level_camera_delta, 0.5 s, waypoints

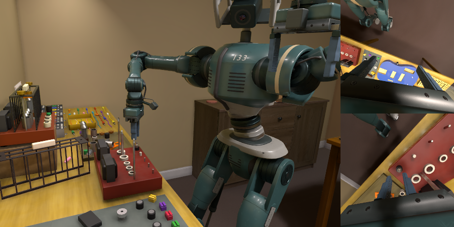R -136 338 940, 0 100 0, -14 0 -99, 30. L 273 28 518, 0 100 0, 56 0 -83, 110. Base. Camera 437, 1 25 97, 100 -2 0

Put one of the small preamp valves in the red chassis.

R384448591500537501500 L500500500 B500500500
